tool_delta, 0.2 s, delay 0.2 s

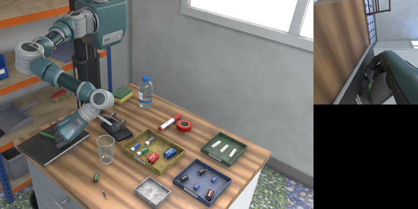R -308 738 858, -58 77 28, -43 0 -90, 3, tips 17 32 106, 19 56 108, 6 44 65, -10 42 58, -22 41 52. Camera 753, 3 55 84, 100 -5 0

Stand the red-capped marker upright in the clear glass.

R498499491500500500513t500494500i499512500m500500506r500499503l501497503
